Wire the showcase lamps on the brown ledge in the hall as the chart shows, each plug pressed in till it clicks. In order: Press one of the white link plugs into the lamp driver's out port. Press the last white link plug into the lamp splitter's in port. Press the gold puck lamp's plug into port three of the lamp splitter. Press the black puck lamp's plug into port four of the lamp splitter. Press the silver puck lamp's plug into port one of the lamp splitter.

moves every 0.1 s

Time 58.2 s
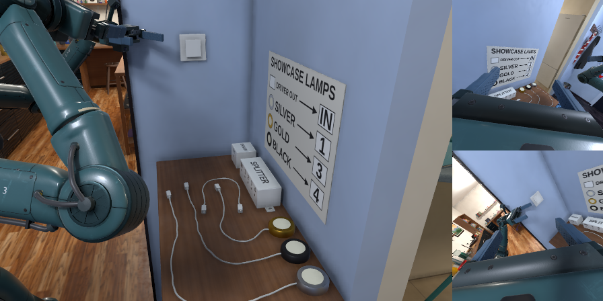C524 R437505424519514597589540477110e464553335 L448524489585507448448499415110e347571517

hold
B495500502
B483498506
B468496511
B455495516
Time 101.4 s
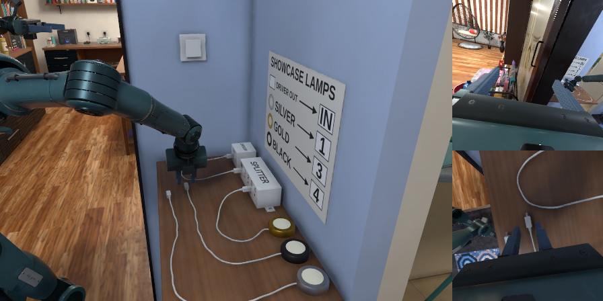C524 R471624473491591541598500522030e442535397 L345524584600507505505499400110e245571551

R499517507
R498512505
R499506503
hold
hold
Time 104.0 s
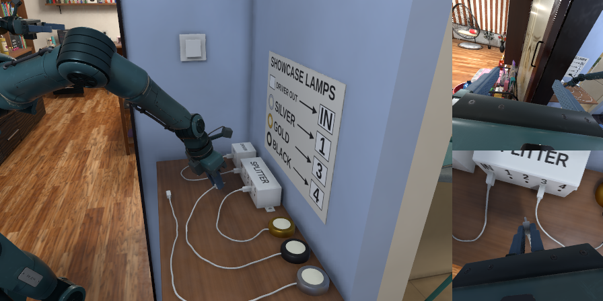C524 R496618458533591526563500422012e440521400 L344524584600507505505499400110e245571551

R524507482500532500500
R523508484500529500500
R522508486500525499500
R518508492500516499500
R514507498500507500500
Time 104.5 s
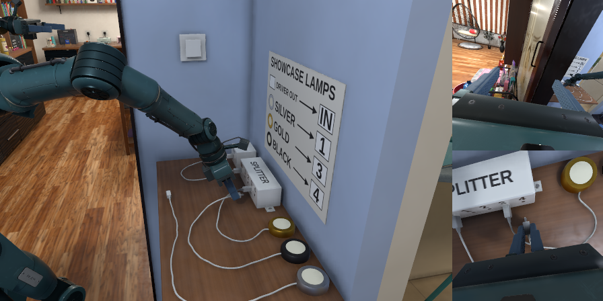C524 R509623450541591508520500402012e443528403 L344524584600507505505499400110e245571551

R508504500
hold
R500500500500500499500
hold
hold
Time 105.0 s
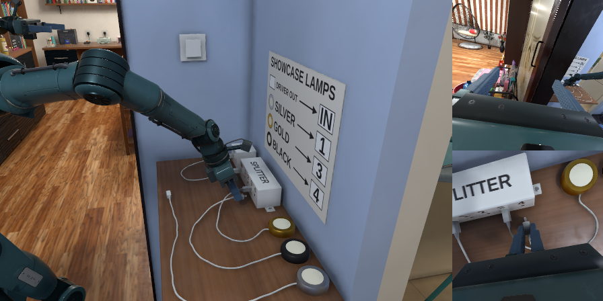C524 R510623450541591508519500402012e444530403 L344524584600507505505499400110e245571551

hold
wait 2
R504499501
R508499502
R509500502
R510500502
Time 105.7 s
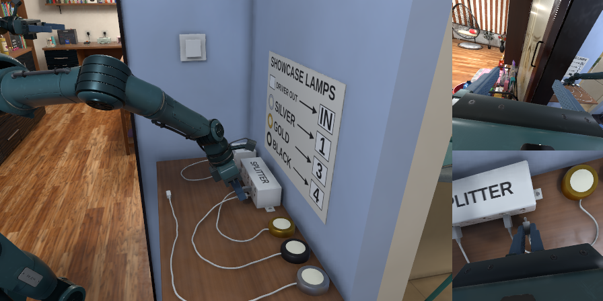C524 R513623451541591508519500402012e444533403 L345524584600507505505499400110e245571551

R509500502
R508499502
R507500501
R507500502
R508500502500500500500
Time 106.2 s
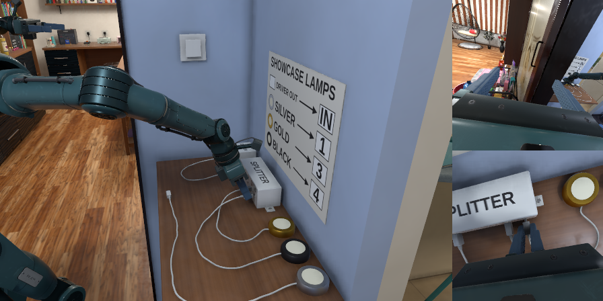C524 R517623451540591508519500402012e445538403 L344524584600507505505499400110e245571551

R509500502
R509500502
R507500502
R503500501
R500500500
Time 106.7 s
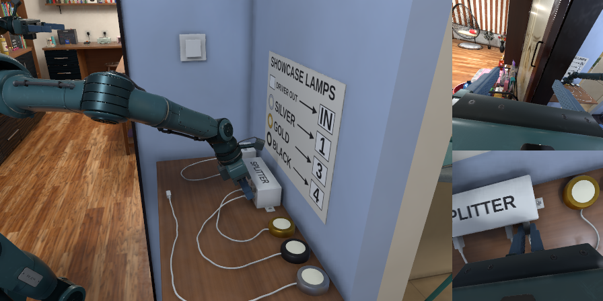C524 R518623452540591508519500402012e445540403 L344524584600507505505499400110e245571551

R499500500
R498500500
hold
hold
R500500500500500500500
hold
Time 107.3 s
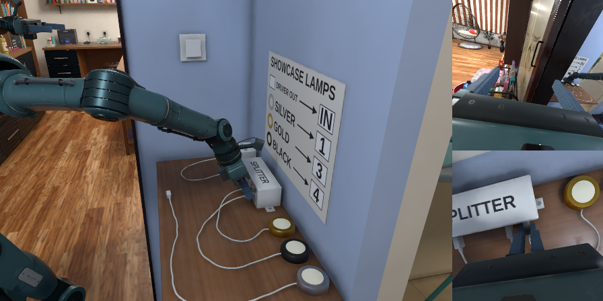C524 R518623452541591508519500402012e445539403 L345524584600507505505499400110e245571551

hold
hold
R500500500500500500515
R500500500500500500514
hold
hold
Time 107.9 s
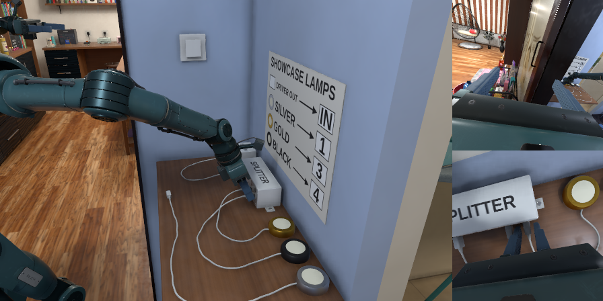C524 R518623452541591508519500402026e445539403 L344524584600507505505499400110e245571551

R497497500
R491490499
R483484498500496500505
R474483500500487501500
R467485503500479501510
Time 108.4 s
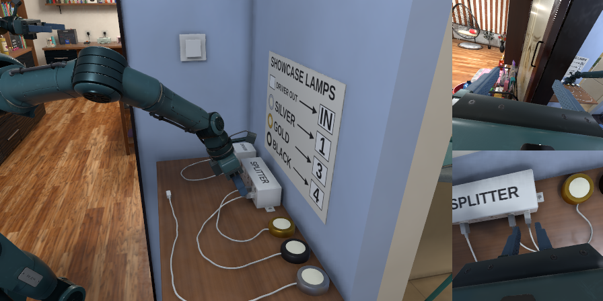C524 R511617452540591511527500404031e443527402 L344524584600507505505499400110e245571551

R465490504500473501500
R464494506500470502503
R464497507500469502500
R464498506500469501500
R464499506500469501500
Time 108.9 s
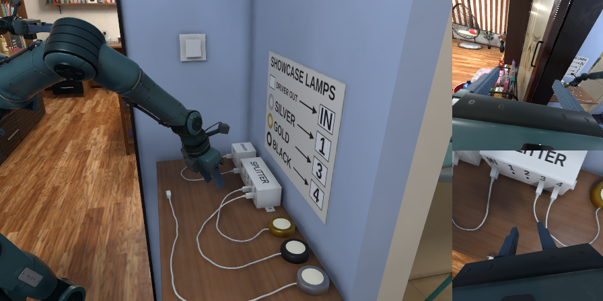C524 R492614454529591530573500431039e436517396 L345524584600507505505499400110e245571551

R463501506500468501500
R463502505500468501500
R464503504500468501500
R464505504500468501500
R464506504500470501500
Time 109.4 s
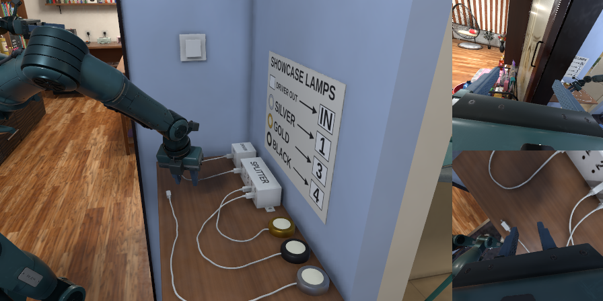C524 R472615457507591540599500483039e432520388 L344524584600507504505499400110e245571551

R467506503499473501500e498510492
R473505502499477501500
R480504502500482501500
R487503501500488500500
hold
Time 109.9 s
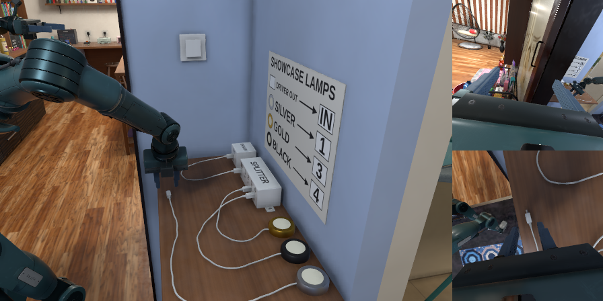C524 R459618458492592539598500521039e431524385 L345524584600507505505499400110e245571551

hold
R500500500
hold
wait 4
R501509504500499501494
R502518508501498501491
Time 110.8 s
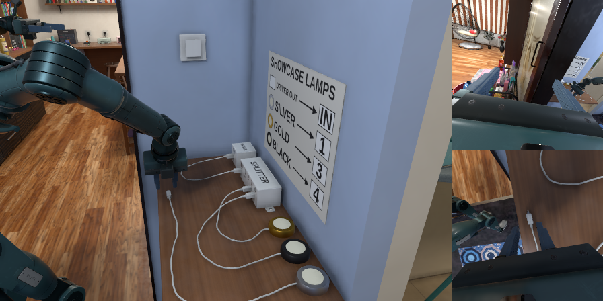C524 R459620460490592539597501523032e432525386 L344524584600507505505499400110e245571551

R502522509501498500500
R501521508500498500500
R499517507
R499512506
R499507503
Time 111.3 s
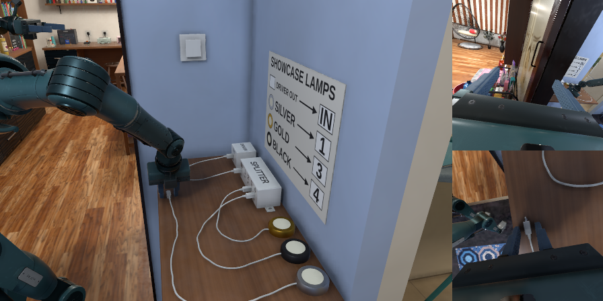C524 R459629463489592539597501525030e438531391 L345524584600507505505499400110e245571551

hold
hold
R500500500500500500470
hold
hold
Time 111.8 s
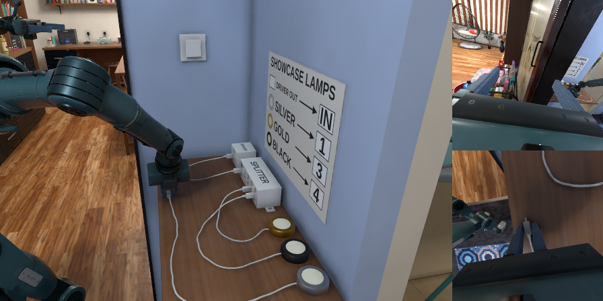C524 R459630464490592539597500525014e438532391 L344524584600507505505499400110e245571551

hold
hold
hold
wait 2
R501490499
R503480500500503500500
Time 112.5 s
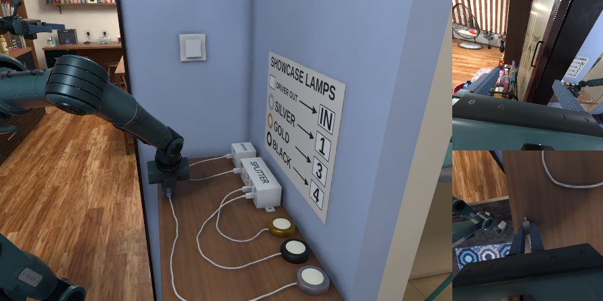C524 R459627463490592539597500524012e437531391 L345524584600507505505499400110e245571551

R511475503500512499500
R520477507500522499500
R527484510500528500500
R530490511500531500500
R530495511500533499500
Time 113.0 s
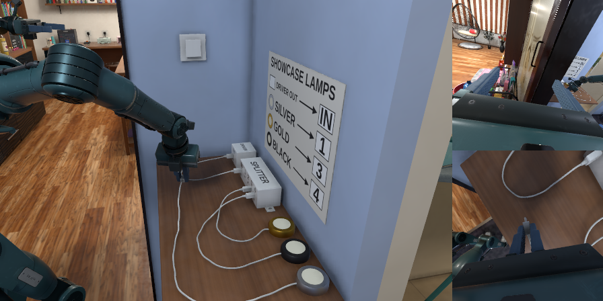C524 R472617467508592539598501479012e436526391 L345524584600507505505499400110e245571551

R529496510500533499500
R529498510500533499500
R530500509500533499500
R530502509500534499500
R530503509500534499500
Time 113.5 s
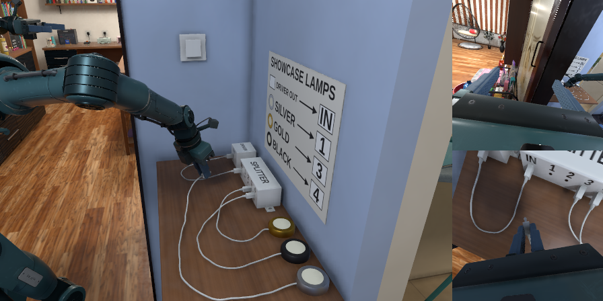C524 R487617472529592528568501427012e441531397 L344524584600507505505499400110e245571551

R529506508500533499500
R528507508500532499500
R526507508500530499500
R524508507500525499500
R520508505500516499500
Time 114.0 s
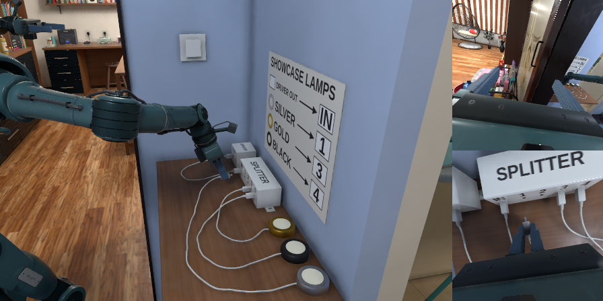C524 R501622476539592509522501403012e446550406 L344524584600507505505499400110e245571551

R515506503500507499500
R508503501
R502501501500500500500
hold
hold
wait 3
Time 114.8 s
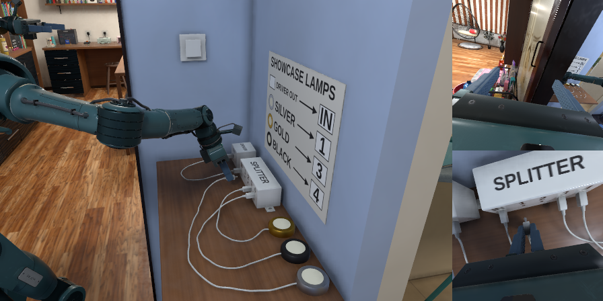C524 R504623477539592508519500402012e447555409 L344524584600507505505499400110e245571551

R504500500
R508501501
R510501502
R510501502
R509500502
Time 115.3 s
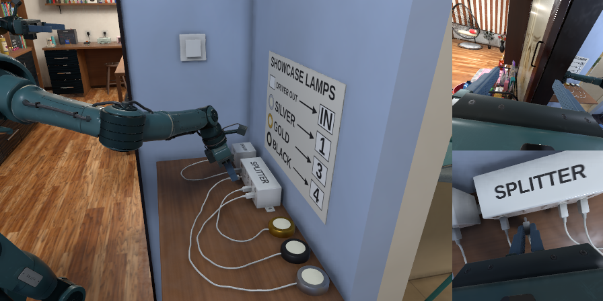C524 R508623477539592508519500402012e447558411 L345524584600507505505499400110e245571551

R508501502
R508500501
R507500501
R508500502
R508501502500500499500
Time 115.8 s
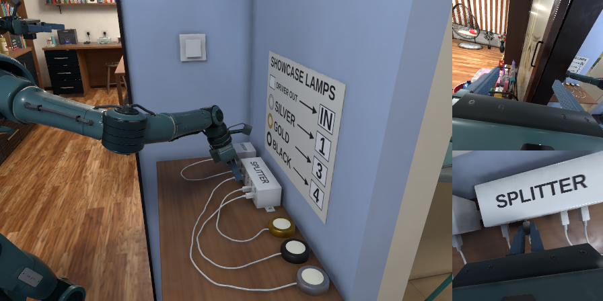C524 R511623478538592508519500402012e448560413 L344524584600507505505499400110e245571551

R509501503
hold
R503501501
R500501501
R499501501
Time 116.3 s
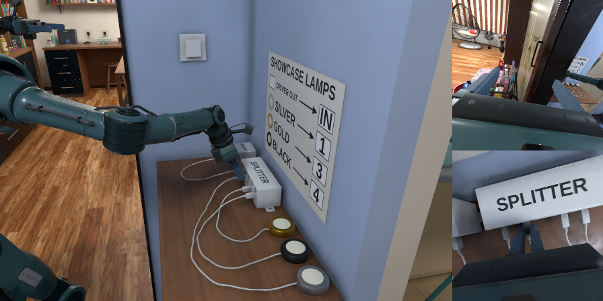C524 R512623478539592507519500402012e448561414 L344524584600507505505499400110e245571551

R498500500
hold
hold
hold
R500500500500500500500
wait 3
R499500500500500500515
R499500500500500500514
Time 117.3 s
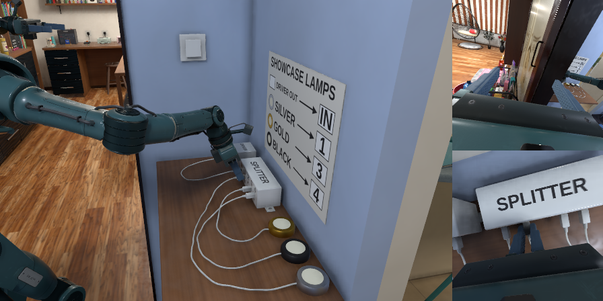C524 R512623478540591508519500402012e448560413 L345524584600507505505499400110e245571551

hold
hold
hold
hold
hold
hold
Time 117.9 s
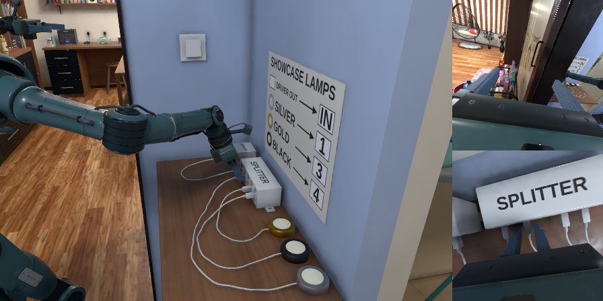C524 R512623478540591508519500402026e448560413 L344524584600507505505499400110e245571551

R499497499
R493491499
R487484496500499500509
R481478491500496500500
R477474485501492499522
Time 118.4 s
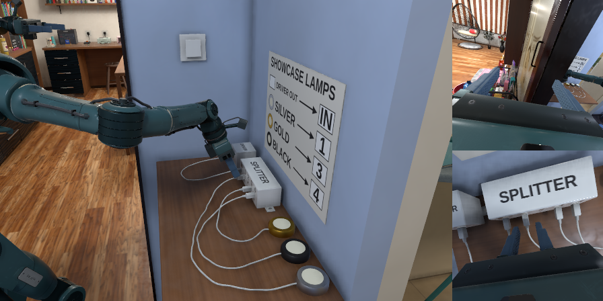C524 R507617476540591509521500402035e447553408 L345524584600507505505499400110e245571551

R474474479501488498500
R473476476501486498519
R476478478501487498500
R480482481501489498511
R484486485501491499500
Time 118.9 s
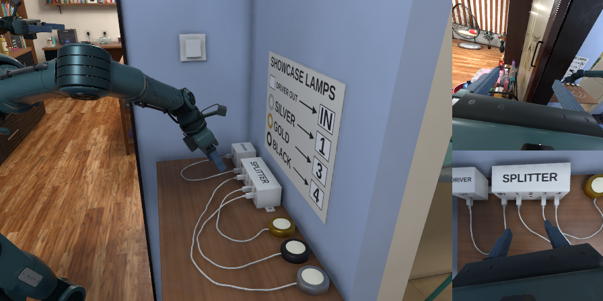C524 R494604465542589519542500409070e438524395 L344524584600507505505499400110e245571551

R489490490501494499500
R495495495
hold
R500500500
hold
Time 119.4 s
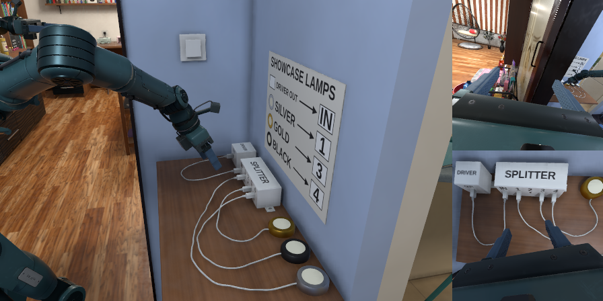C524 R491602462542588522547500412070e435519392 L345524584600507505505499400110e245571551

hold
hold
hold
hold
hold
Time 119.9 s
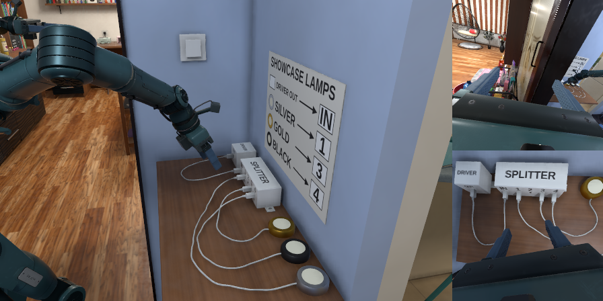C524 R491602462542588522547500412070e435519392 L344524584600507505505499400110e245571551

done
